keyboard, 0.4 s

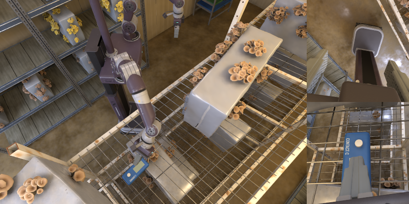R -119 928 163, -41 73 -55, -80 0 60, 0. L 136 871 1068, 0 100 0, -9 0 -100, 94. Camera 2235, -3 87 48, 100 3 0

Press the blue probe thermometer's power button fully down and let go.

R> a35 f20 s43 e1
